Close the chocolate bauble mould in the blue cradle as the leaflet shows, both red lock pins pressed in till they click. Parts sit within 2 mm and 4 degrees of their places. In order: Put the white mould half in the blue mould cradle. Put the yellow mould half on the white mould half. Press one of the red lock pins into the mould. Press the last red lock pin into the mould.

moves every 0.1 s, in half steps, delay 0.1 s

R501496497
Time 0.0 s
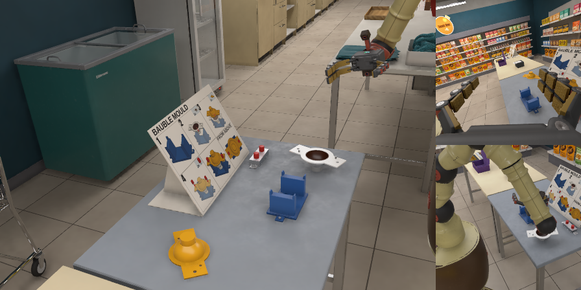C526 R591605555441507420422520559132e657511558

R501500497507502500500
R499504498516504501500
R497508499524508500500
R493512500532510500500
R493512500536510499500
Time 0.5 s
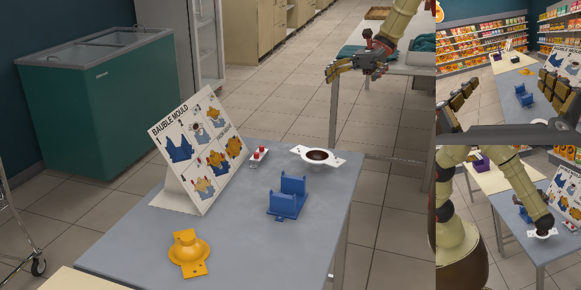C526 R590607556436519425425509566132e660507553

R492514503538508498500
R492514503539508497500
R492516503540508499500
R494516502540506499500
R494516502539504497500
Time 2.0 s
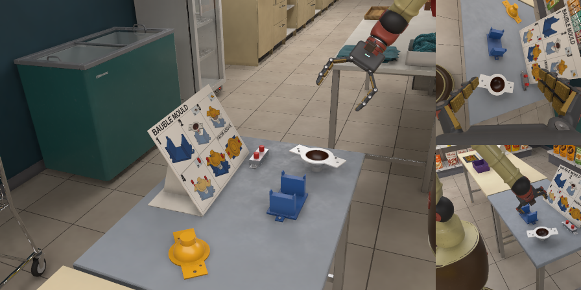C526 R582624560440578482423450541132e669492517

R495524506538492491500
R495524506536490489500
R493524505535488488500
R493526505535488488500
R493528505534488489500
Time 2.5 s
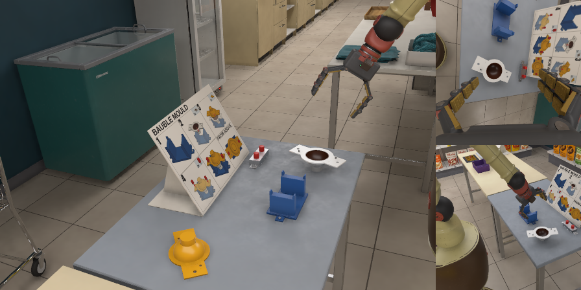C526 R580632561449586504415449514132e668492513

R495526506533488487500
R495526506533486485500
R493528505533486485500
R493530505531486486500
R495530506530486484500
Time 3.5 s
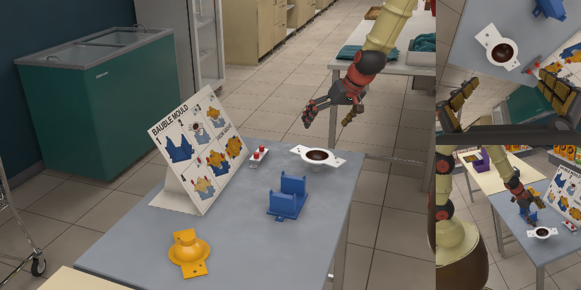C526 R576649565469584544407484467132e640496516

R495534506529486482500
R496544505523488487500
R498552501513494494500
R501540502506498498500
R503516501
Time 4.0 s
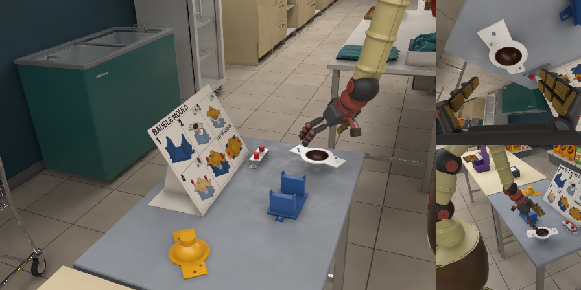C526 R574661565474579556409500458132e623506517

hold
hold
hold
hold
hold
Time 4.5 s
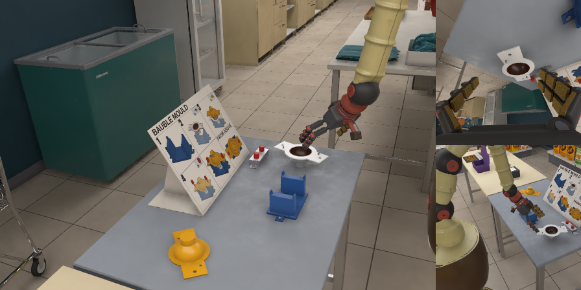C526 R574661565474578556409500458132e623506517

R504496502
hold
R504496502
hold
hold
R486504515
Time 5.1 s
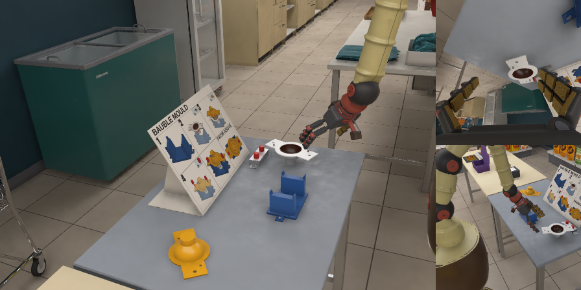C526 R574661565474579556409500458132e623506517

R466510528
R453516537499500498500
R446518542
R446516545
R446516545498498501500
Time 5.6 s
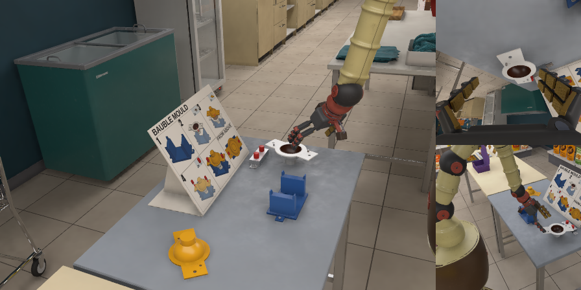C526 R563665574475579556409501458132e616513524

R451518538
R459520533
R475528520
R490534510
R499536503
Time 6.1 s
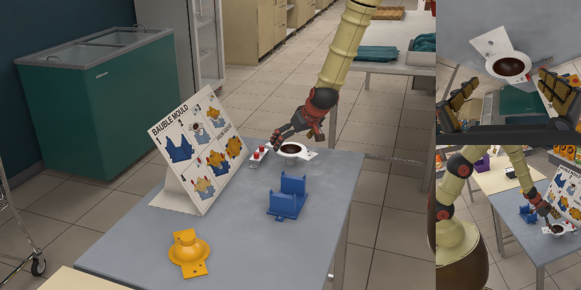C526 R552672582475580555410501457132e610520528

R503530501
R504518499
R503504501
hold
hold
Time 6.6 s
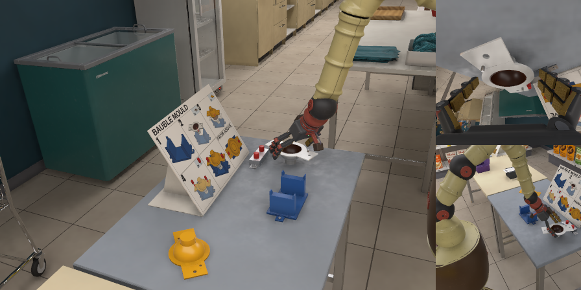C526 R552679582474579555410500457132e606525530

hold
hold
hold
R503496501
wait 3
R503496501500500500465
hold
hold
R503498501
hold
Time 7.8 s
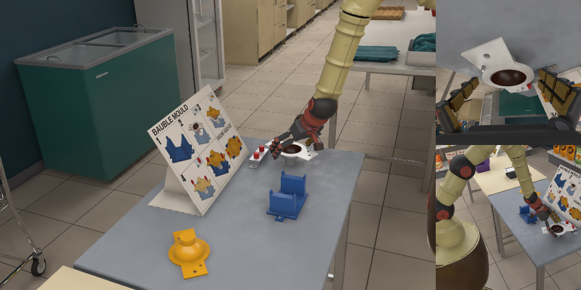C526 R552678582474579555410500457130e606525530

hold
hold
hold
hold
hold
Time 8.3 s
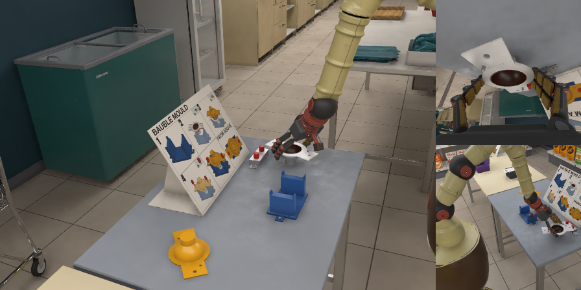C526 R552679582474579555410500457107e606525530

hold
hold
R503482501
R502458499
R501436494500494500500
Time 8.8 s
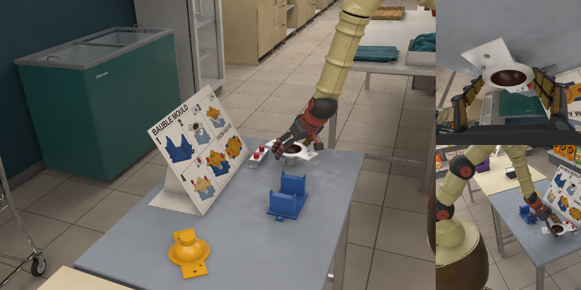C526 R552678582474579555410500457107e607524530

R503430486500486500500
R502442479500478500500
R500462471500468500500
R496478466500464500500
R495482465500462500500
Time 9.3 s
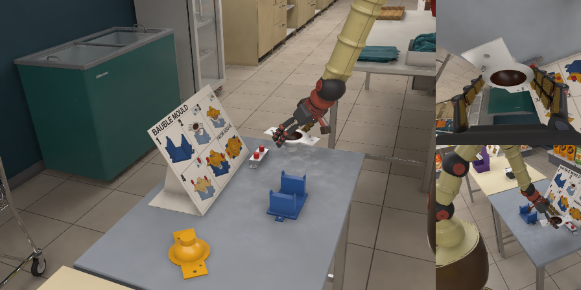C526 R551663577464579549420501440107e619511526

R495480465498462501500
R497480463498462501500
R498482465500462500500
R495482465500460500500
R495482465498460501500
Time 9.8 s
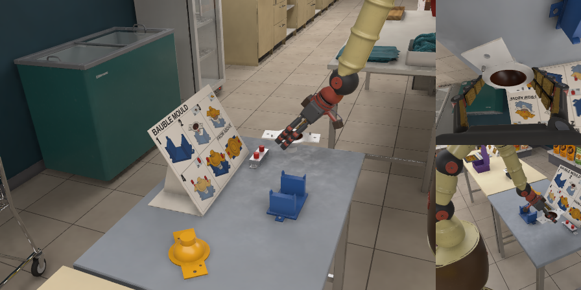C526 R549658567449579533447501415107e626507526

R495484465497462499500
R495486465498462501500
R497488463498462501500
R497490463498462501500
R497490463500460500500
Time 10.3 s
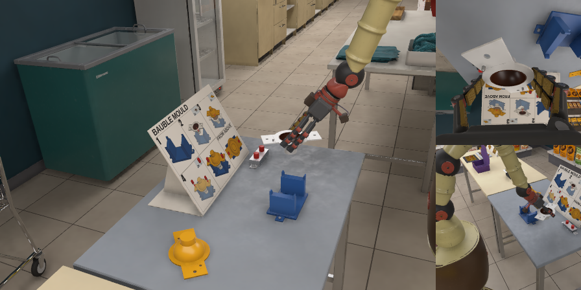C526 R548655557440579512480500402107e630505527

R497492463500460500500
R497494463498462501500
R498496462498462501500
R496496462498462501500
R496498462498462501500
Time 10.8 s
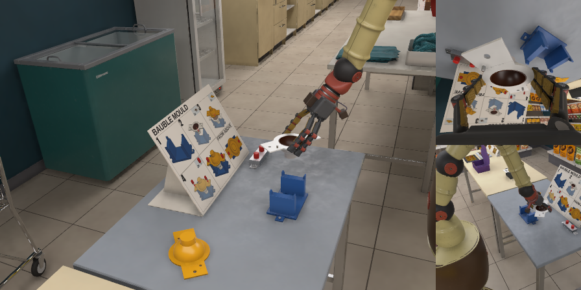C526 R546654547440579490517501401107e630505530

R497498463498460501500
R497498463498460501500
R497498463499462498500
R497498463500462500500
R498500462498462501500
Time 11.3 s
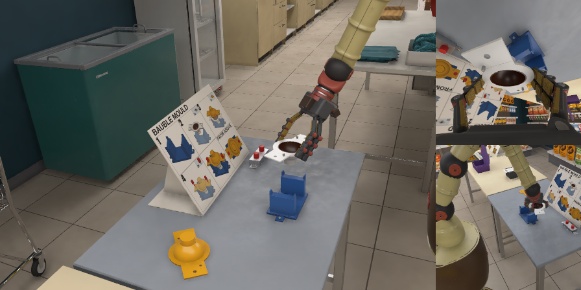C526 R545654538447579471548500412107e627507532

R499502467498466501500
R499504474500474500500
R500502486500482500500
R503500493
hold
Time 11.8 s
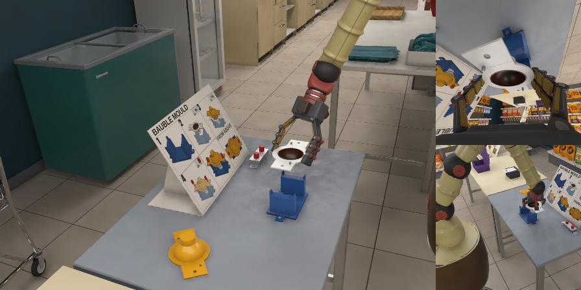C526 R544656530457579457570500429107e622510533

hold
R497502478
R491510455
R488518443500498500500
R489520445
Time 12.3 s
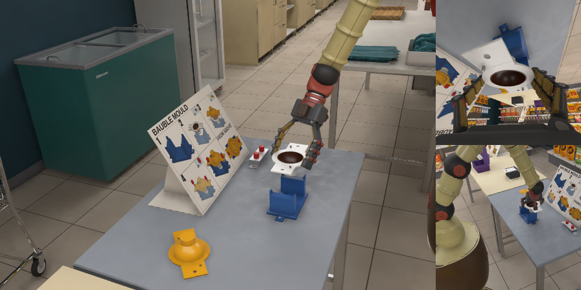C526 R543658524457579457571500429107e619512530

R494530460
R500538478
R501540494497500499500
R503538501
R504530502
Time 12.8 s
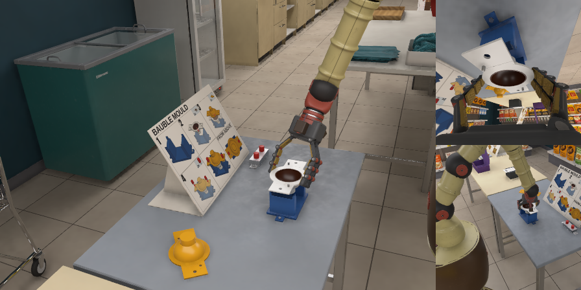C526 R541668516458579455572498430107e611519530

R503520501
R504514499
R504512499
R503506501
hold
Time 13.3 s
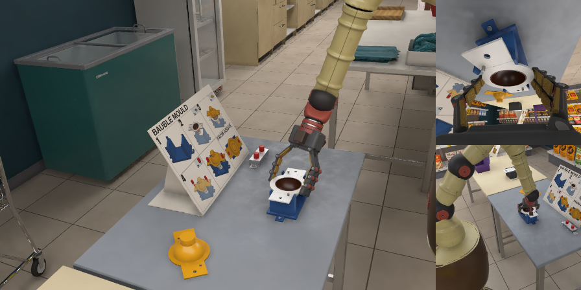C526 R541674516458579455572499430107e609522531

hold
R503498501500500500519
hold
hold
hold
hold
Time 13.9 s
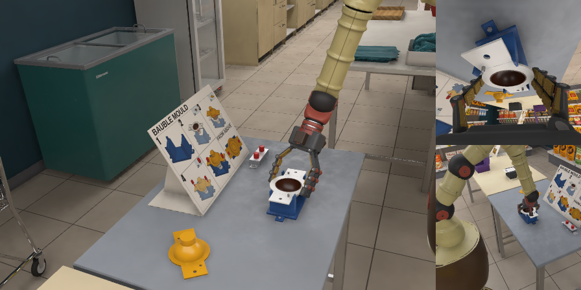C526 R541675516458579456572499430114e609522531

hold
hold
hold
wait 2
R503472501
R502448499500500500460
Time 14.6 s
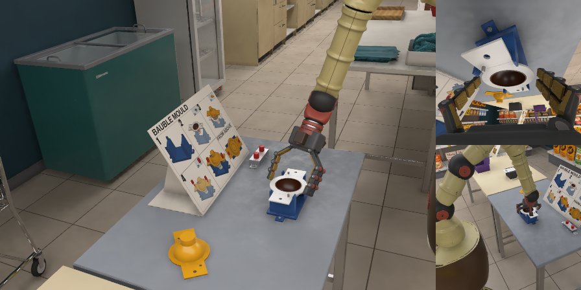C526 R541674516458579456571499430126e610521530

R493438493500500500460
R478444481500502500460
R449462465498504501500
R429480449498506501460
R419490442501508502460
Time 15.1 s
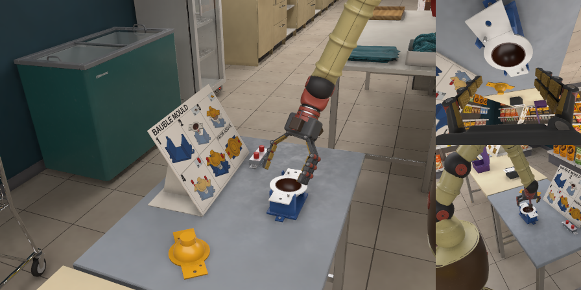C526 R535662512457579456570499429117e613515525

R416490441499508503460
R420490441499508503460
R420490443499508503468
R419492442499508503500
R419496442499508503500
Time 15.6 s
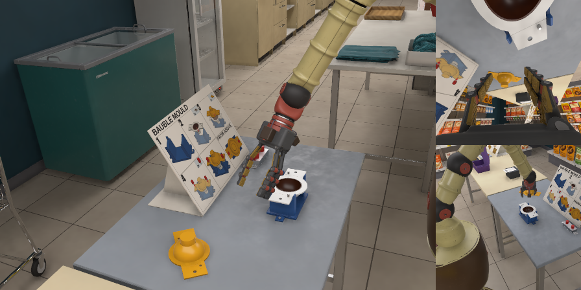C526 R509660494453579460564499424067e603521511

R419500442499508503500
R417500443499508503500
R418502445499506503500
R420504443499508503500
R420504443499508503500
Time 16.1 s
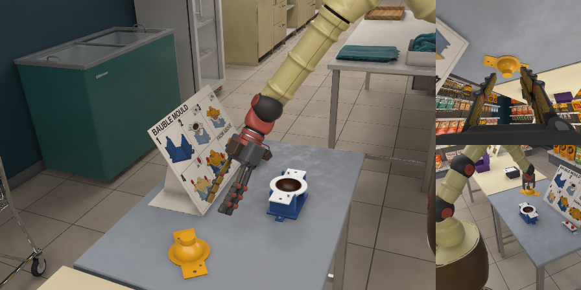C526 R489662479451579463560500420058e595529502

R424504446499508503500
R441512460499506503500
R466520475
R486514490499502503500
hold
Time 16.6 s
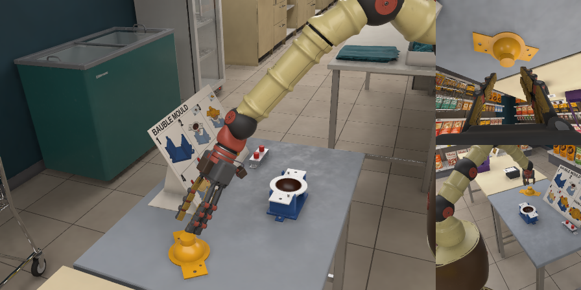C526 R471666466449578465556500417058e587541494

hold
hold
hold
hold
R504498502
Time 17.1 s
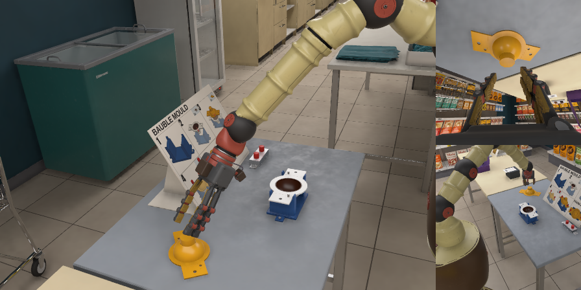C526 R470666466448578466555500416058e587542494

hold
hold
hold
R504514502
R505530504
R505540504
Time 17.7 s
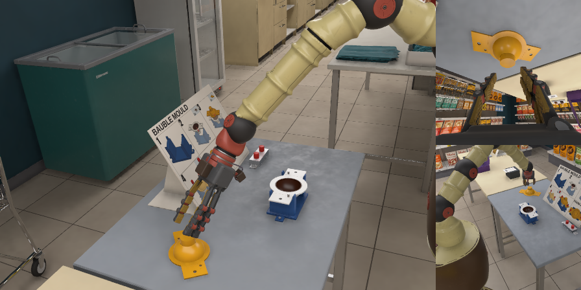C526 R470668466447578466555500416058e586542494

R502532503498500501500
R507520503
hold
hold
hold
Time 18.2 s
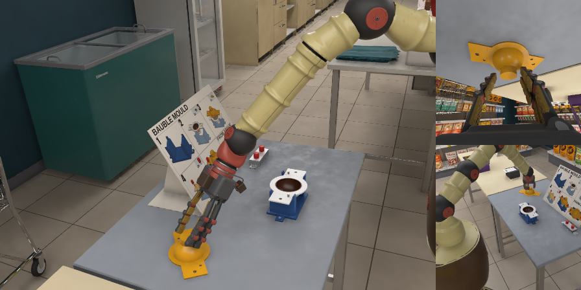C526 R470675467447578465555500417058e584547495

hold
hold
hold
R504494499
hold
hold
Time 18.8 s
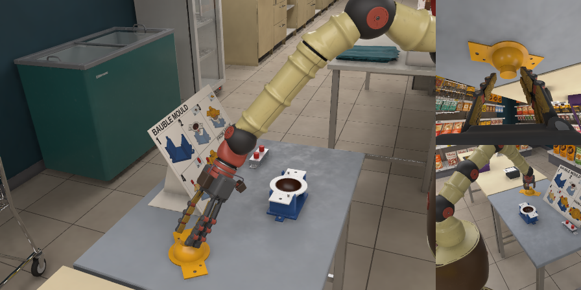C526 R470675467447578465555500417058e584547494

hold
R503496501500500500470
hold
hold
hold
hold
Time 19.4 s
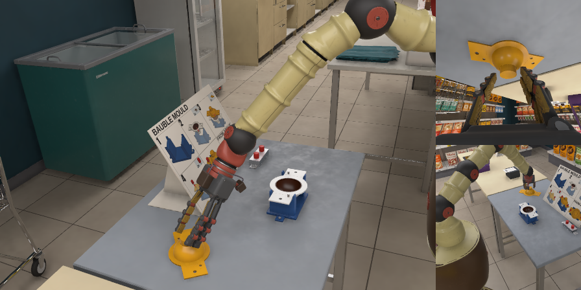C526 R470675467448578465555500416058e584547494

hold
hold
hold
hold
hold
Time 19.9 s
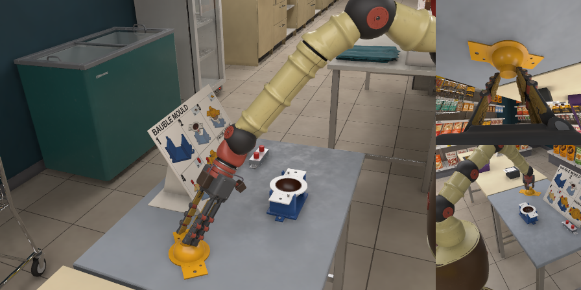C526 R470675467448578465555500416039e584547494

hold
hold
R506492501
R509472503500502500500
R516450509
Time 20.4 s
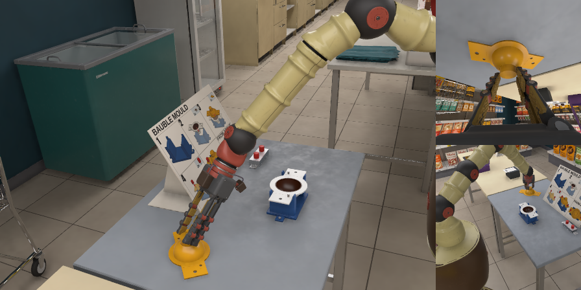C526 R470675467448578465555500416038e585545494

R535440522500508500500
R557442536500514500500
R573446547500518500500
R581450551499520498500
R583454554499522498500
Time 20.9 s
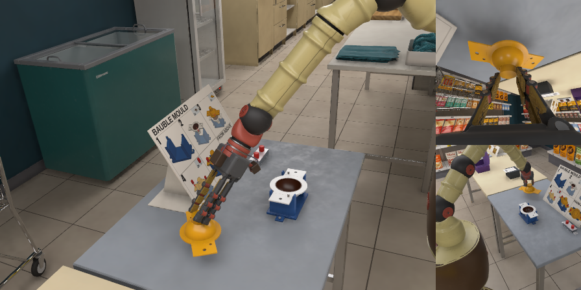C526 R483660475443577472545500411038e597527497

R583456554499522498500
R583458554500520500500
R583456554502520499500
R583456554501522497500
R584456552499522498500
